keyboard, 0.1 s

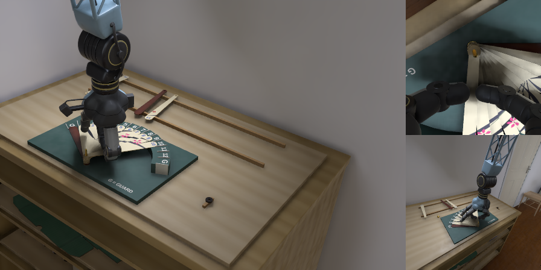R -187 645 947, -3 100 6, -40 -6 91, 6, tips 0 -17 158, 30 110 168, 0 13 160, -30 110 168. Camera 1472, 4 52 85, 100 -7 0

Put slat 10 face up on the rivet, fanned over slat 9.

> x6
